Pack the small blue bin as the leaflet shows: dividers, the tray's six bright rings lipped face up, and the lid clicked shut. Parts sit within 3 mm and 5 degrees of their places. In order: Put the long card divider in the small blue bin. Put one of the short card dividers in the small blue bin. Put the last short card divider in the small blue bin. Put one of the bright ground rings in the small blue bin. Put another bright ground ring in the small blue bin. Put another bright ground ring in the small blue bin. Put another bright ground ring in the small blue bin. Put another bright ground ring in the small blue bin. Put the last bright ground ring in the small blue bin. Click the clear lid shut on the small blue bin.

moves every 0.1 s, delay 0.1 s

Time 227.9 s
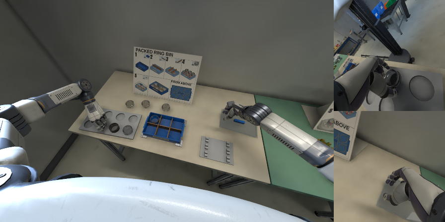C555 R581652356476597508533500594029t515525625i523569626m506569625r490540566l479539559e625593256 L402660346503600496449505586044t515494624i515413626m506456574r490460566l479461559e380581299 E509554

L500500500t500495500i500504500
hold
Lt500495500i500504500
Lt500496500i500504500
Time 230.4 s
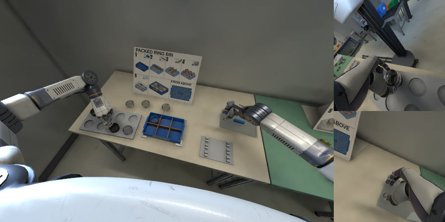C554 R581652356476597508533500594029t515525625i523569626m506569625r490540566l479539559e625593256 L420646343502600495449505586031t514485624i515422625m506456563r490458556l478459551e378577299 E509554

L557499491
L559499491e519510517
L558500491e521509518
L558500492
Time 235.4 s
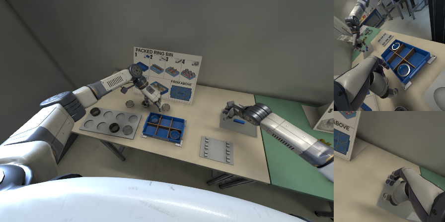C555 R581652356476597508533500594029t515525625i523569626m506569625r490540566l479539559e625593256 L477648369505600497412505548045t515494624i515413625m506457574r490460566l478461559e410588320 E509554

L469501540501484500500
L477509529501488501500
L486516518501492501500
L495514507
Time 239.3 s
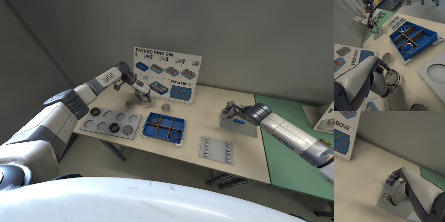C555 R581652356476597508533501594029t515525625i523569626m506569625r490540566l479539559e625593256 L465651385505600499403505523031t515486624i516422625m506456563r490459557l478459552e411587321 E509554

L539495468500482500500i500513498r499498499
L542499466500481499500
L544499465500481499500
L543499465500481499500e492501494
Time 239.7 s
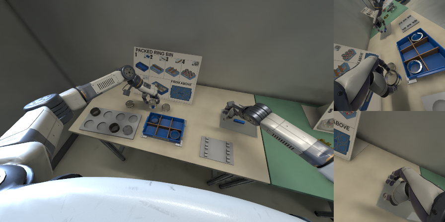C555 R581652356476597508533500594029t515525625i523569626m506569625r490540566l479539559e625593256 L478647374504600500400504501032t515486624i515422625m506455563r490457556l478458551e401588315 E509554

L542499466500481499500e497500498
L542499466500481499500
L543499466500481499500
L543500466500481499500
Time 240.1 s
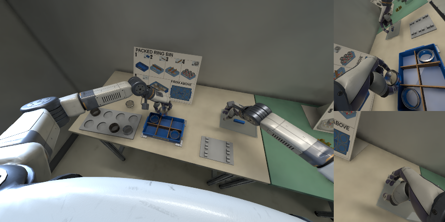C554 R581652356476597508533500594029t515525625i523569626m506569625r490540566l479539559e625593256 L496647360504600502403505475032t515486624i514422625m506455563r490457555l478458551e400589314 E509554

L537502471500482500500
L528505478500486500500
L517506487500491499500
L508504494
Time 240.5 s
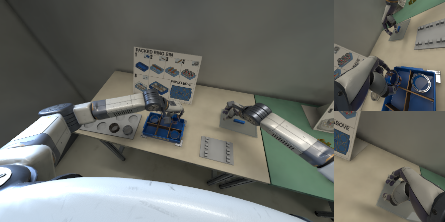C554 R581652356476597508533500594029t515525625i523569626m506569625r490540566l479539559e625593256 L510647348504600503412505453032t515486624i514422625m506455563r490457555l478458551e407597313 E509554

L501502499
hold
hold
hold
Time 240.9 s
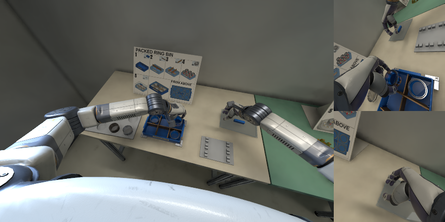C555 R581652356476597508533500594029t515525625i523569626m506569625r490540566l479539559e625593256 L513649346505600503414506450032t515486624i514422625m506455563r490457555l478458551e409599312 E509554

hold
hold
L501509499500500501500
L501518498
L501522498
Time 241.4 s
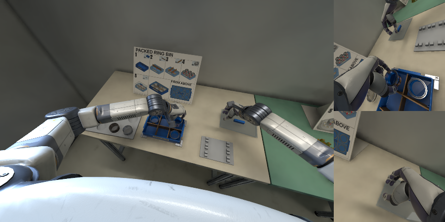C554 R581652356476597508533500594029t515525625i523569626m506569625r490540566l479539559e625593256 L513651346504600503414505450032t515486624i514422625m506455563r490457555l478458551e409599312 E509554

L500519500500500500500
L500516500
L500512499t500490499i502510499
L500507500t500497500i501503500
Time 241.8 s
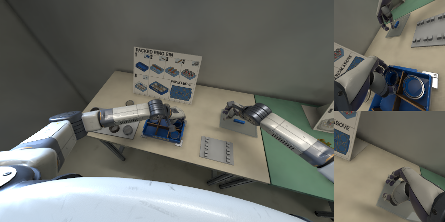C555 R581652356476597508533500594029t515525625i523569626m506569625r490540566l479539559e625593256 L513659346504600502414505450032t515486624i514422625m506455563r490457555l478458551e410603310 E509554

Lt500501500i500499500
Lt500502500i499498500
hold
Li500499500
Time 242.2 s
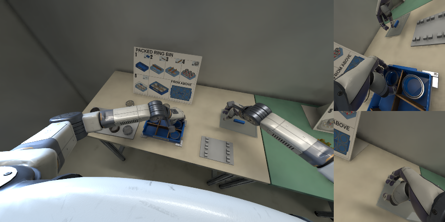C554 R581652356476597508533500594029t515525625i523569626m506569625r490540566l479539559e625593256 L513660346504600503414505450034t515487624i514421625m506455563r490457555l478458551e411603310 E509554

hold
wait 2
L500490499t501502500
L500480500t501507500i501493500m500500501r500501501l500500501
L495471503t501510500i501491500m500501505r500502504l500502504
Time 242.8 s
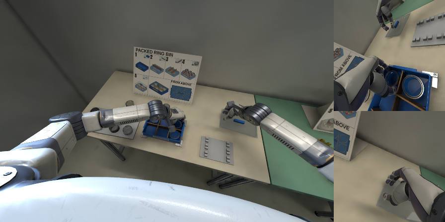C555 R581652356476597508533501594029t515525625i523569626m506569625r490540566l479539559e625593256 L513657346504600503414505450035t515488624i514420625m506455563r490457555l478458551e410603310 E509554

L487472507499500501500t500506500i501494500m500502507l500501503
L472481516t499502500m500501507r500502506l501502505
L459492523499500502500t499499500m500500506r500500504l500500503e472477499
L451500526499500502500m500499504r500500502l500500503
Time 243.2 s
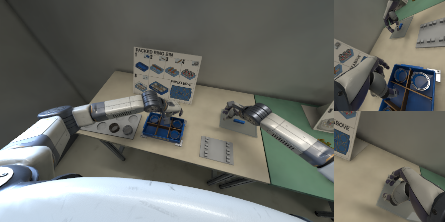C554 R581652356476597508533500594029t515525625i523569626m506569625r490540566l479539559e625593256 L505648350503600502414504450045t515495624i515413625m506457570r490459561l478460556e405597312 E509554

L450500526499500502500t500499500r500500502l500500502
L450500526498500502500m500500502r500500502
L451499526l501500501
L452500526499499502500r500500502l501500501
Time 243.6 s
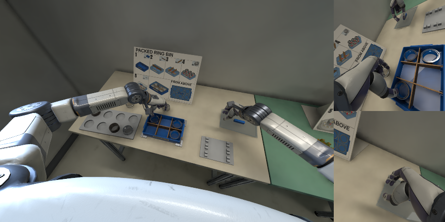C554 R581652356476597508533500594029t515525625i523569626m506569625r490540566l479539559e625593256 L485648361500600500413500450044t515494624i515413625m506457574r490459564l478460558e394589309 E509554

L451500526499499502500
L452500526499500502500
L451500527499500502500l500501501
L450500527498500502500
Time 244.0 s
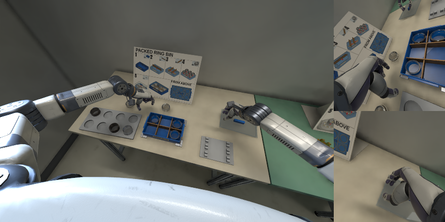C554 R581652356476597508533500594029t515525625i523569626m506569625r490540566l479539559e625593256 L465648371498600499414498449044t515494624i515413625m506457575r490459565l479460559e387584306 E509554

L451500526498500502500
L451500526499500503500e496493500
L455502523e499495502
L465509518499500502500
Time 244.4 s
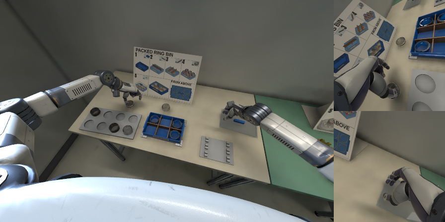C554 R581652356476597508533500594029t515525625i523569626m506569625r490540566l479539559e625593256 L445648382495600497414494449044t515494624i515413625m506457575r490459566l478461560e385581305 E509554

L479516511
L492514505
L497506502
L500502500
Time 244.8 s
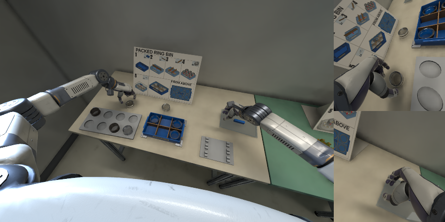C555 R581652356476597508533500594029t515525625i523569626m506569625r490540566l479539559e625593256 L437653386494600496414493450044t515494624i515413625m506457575r490459566l478461560e386582306 E509554

hold
hold
hold
hold
L500510500501500500500
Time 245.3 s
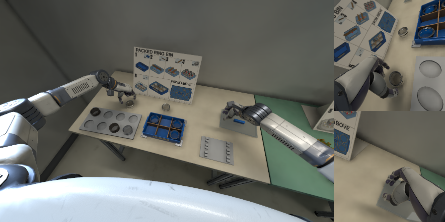C554 R581652356476597508533500594029t515525625i523569626m506569625r490540566l479539559e625593256 L437653386494600496414492450044t515494624i515413625m506457575r490459566l478461560e386582306 E509554

L500519499
L500523499
L500518500
L500511500
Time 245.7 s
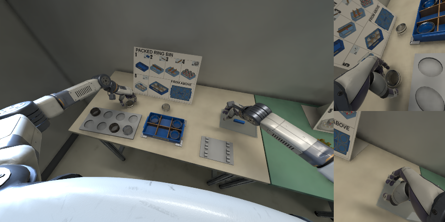C554 R581652356476597508533500594029t515525625i523569626m506569625r490540566l479539559e625593256 L437660385494600496414493450044t515494624i515413625m506457575r490459566l478461560e388585306 E509554

hold
hold
L500500500t500495500i500505500
hold
Lt500495500i500505500
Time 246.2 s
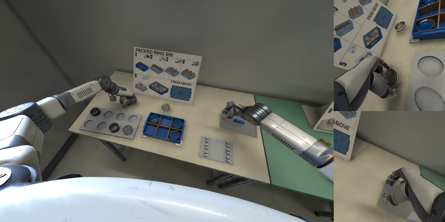C554 R581652356476597508533500594029t515525625i523569626m506569625r490540566l479539559e625593256 L437662386494600497414493449043t515493624i515414625m506457575r490459566l478461560e389587306 E509554

Lt500496500i500505500
Lt500496500i500505500
Li499500500
Lt501500500i500501500
Lt501495500i501506500m500500499l501500499
Lt500490499i501512499m500500497r500500497l501500497
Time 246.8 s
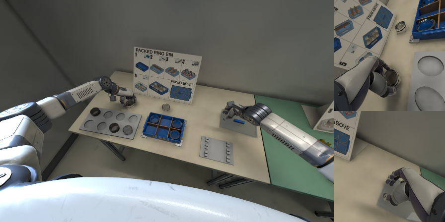C554 R581652356476597508533500594029t515525625i523569626m506569625r490540566l479539559e625593256 L437662386494600497414493449034t515487624i515419625m506457575r490459566l478461560e389587306 E509554

Lt500487499i501513498
Lm500500497r500500497
Lt501486498i501514498m500500497r500500497l501499497
Lm500500497
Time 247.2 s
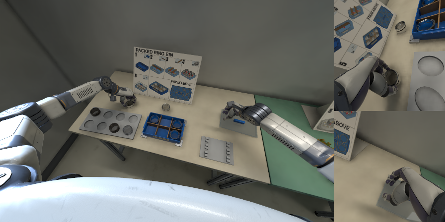C554 R581652356476597508533500594029t515525625i523569626m506569625r490540566l479539559e625593256 L437662385494600497414493449032t515486624i515422625m506457571r490459562l479461557e389587306 E509554

Lm500500497r500500497
Lm500500497r500499497l500500498
hold
L500492500m500500497r500499497l500500498
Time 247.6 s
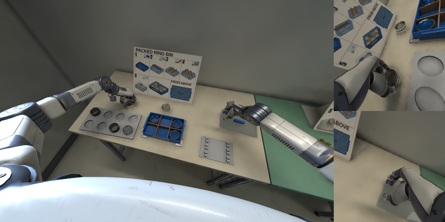C554 R581652356476597508533500594029t515525625i523569626m506569625r490540566l479539559e625593256 L437662385494600497414493449032t515486624i515422625m506457567r490459559l479460554e389587306 E509554

L500480500
L504468496
L511461487m500499498r500499499l500499499e483480494
L520467474e481481490
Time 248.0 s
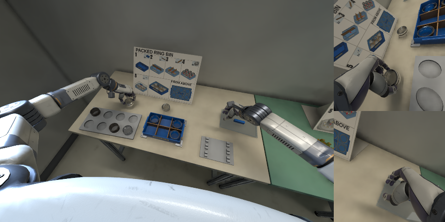C555 R581652356476597508533501594029t515525625i523569626m506569625r490540566l479539559e625593256 L438653384494600497414493449032t515486624i515421625m507457565r490458557l479460552e386584305 E509554

L530482462e484488488
L536495455e488495488
L538500453
L538500453
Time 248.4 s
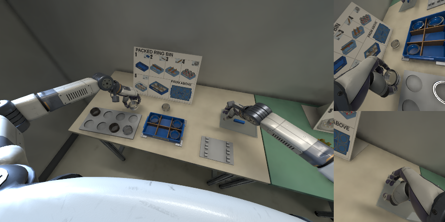C554 R581652356476597508533500594029t515525625i523569626m506569625r490540566l479539559e625593256 L450647369493600497414493449032t515486624i515421625m506456563r490458556l478459551e380578301 E509554

L538500453
L538500453
L538500452
L534502458
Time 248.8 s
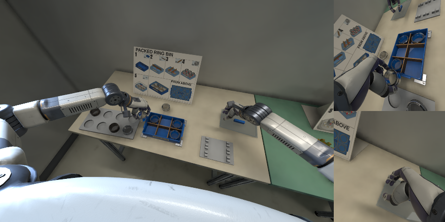C554 R581652356476597508533500594029t515525625i523569626m506569625r490540566l479539559e625593256 L466647350493600497414493449032t515486624i515421625m506456563r490458556l478459551e379580299 E509554

L526505468
L516507480
L507505491
L502502498
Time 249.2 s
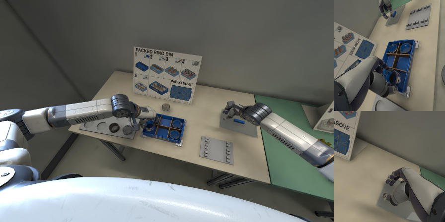C554 R581652356476597508533500594029t515525625i523569626m506569625r490540566l479539559e625593256 L475649338494600497414493449032t515486624i515421625m506456563r490458556l478459551e381584299 E509554

hold
hold
L500500500500500499500
hold
hold
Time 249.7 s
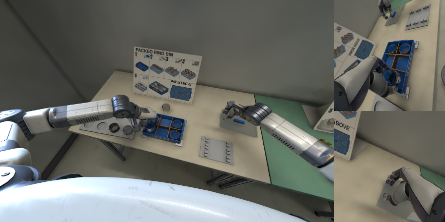C555 R581652356476597508533500594029t515525625i523569626m506569625r490540566l479539559e625593256 L475649338494600497414493449032t515486624i515421625m506456563r490458556l478459551e381585299 E509554

hold
L500509500500500501500
L501518500500499501500
L501521500
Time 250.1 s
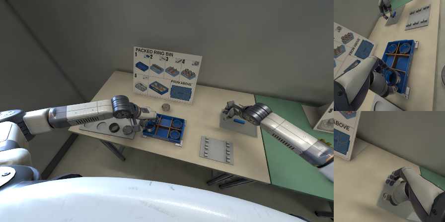C554 R581652356476597508533500594029t515525625i523569626m506569625r490540566l479539559e625593256 L475650338494600497414493449032t515486624i515421625m506456563r490458556l478459551e381586299 E509554

L501519500
L500516500
L500512499t500490499i501510499l500499500
L500506500t500497500i500504500
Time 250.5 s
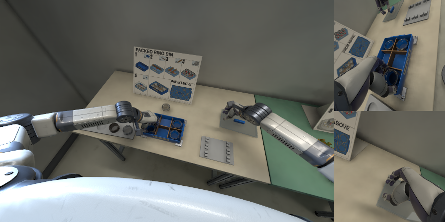C555 R581652356476597508533500594029t515525625i523569626m506569625r490540566l479539559e625593256 L476659338494600496414493449032t515486624i515421625m506456563r490458556l478459551e383589298 E509554

Lt500501500i500499500l500501500
Lt501502500i500499500l500501500
Lt501501500
hold
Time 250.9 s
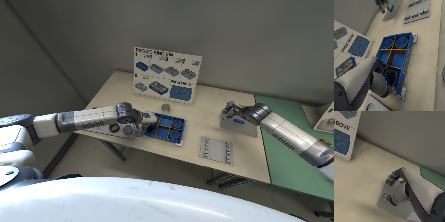C554 R581652356476597508533500594029t515525625i523569626m506569625r490540566l479539559e625593256 L475660338494600497414493449033t514487624i514421625m506456563r490458556l478459551e383590298 E509554

L500501499
Li501498500
L500495499t502501500
L500484499
L497474499t502510500i501491500m500501503r500501502l501500502e493485502
L488470499t501510500i500492500m500500506r500503503l501501503
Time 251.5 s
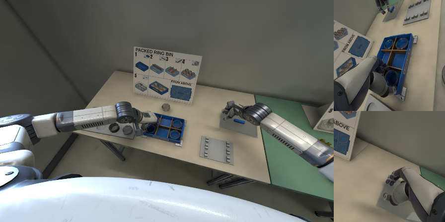C555 R581652356476597508533501594029t515525625i523569626m506569625r490540566l479539559e625593256 L476657338494600497414493449034t515487624i515419625m506456563r490458556l478459551e383589298 E509554

L474476499t500506500i500495500m500501507r500502506
L456487499t499500500m500500506l500501505
L444497499499501500500m500500505r500500503
L439500498r500500502l500500504
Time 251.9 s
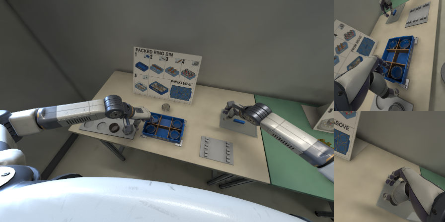C555 R581652356476597508533500594029t515525625i523569626m506569625r490540566l479539559e625593256 L466648338494600497414493449045t516495624i515412625m506457570r490460562l479461555e375579293 E509554

L447504498m500500502r500500502
L462510499r500500502
L478512500r500500502l501500501
L491508500
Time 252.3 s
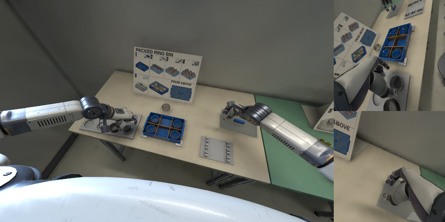C554 R581652356476597508533500594029t515525625i523569626m506569625r490540566l479539559e625593256 L445650337494600496414493449044t515494624i515412626m506457574r490460564l478461559e366569282 E509554

L498504500
hold
hold
hold
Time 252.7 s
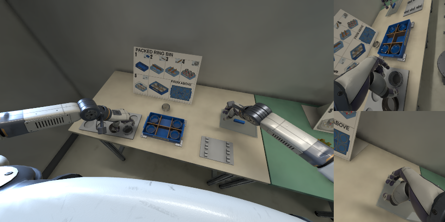C555 R581652356476597508533500594029t515525625i523569626m506569625r490540566l479539559e625593256 L442652337494600496414493449044t515494624i515412626m506457574r490460565l479461560e365569281 E509554

hold
hold
L500509502
L501518503501500500500
L501522502
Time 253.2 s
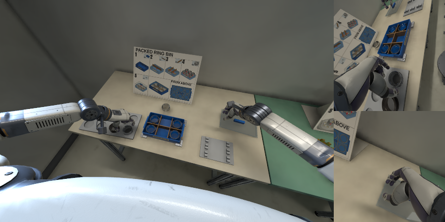C554 R581652356476597508533500594029t515525625i523569626m506569625r490540566l479539559e625593256 L442653337494600496414493449044t515494624i515412626m506457574r490460565l479461560e366569282 E509554

L500519501
L500511500
hold
hold
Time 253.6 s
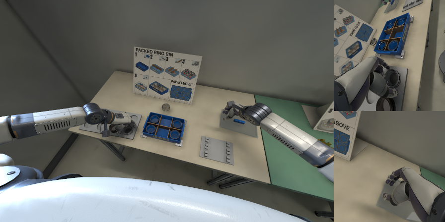C555 R581652356476597508533500594029t515525625i523569626m506569625r490540566l479539559e625593256 L443661338494600497414493449044t515494624i515412626m506457574r490460565l479461560e367573283 E509554

L500500500t500495500i500505500
hold
hold
Lt500496500i500505500
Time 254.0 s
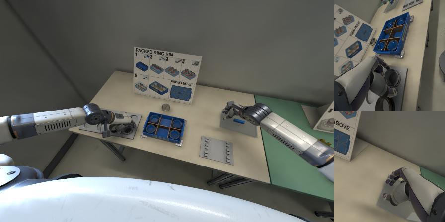C554 R581652356476597508533500594029t515525625i523569626m506569625r490540566l479539559e625593256 L442661338494600497414493449039t515490624i515416626m506457574r490460565l479461560e367573283 E509554

Lt500496500i500505500
Li500505500
Lt500497500i499500500
Lt500499500i500502500
Lt500494499i500507499m500500499r500499499l500500499
Lt501489499i502513498m500500497r500500497l500500497
Lt501488499i501513498
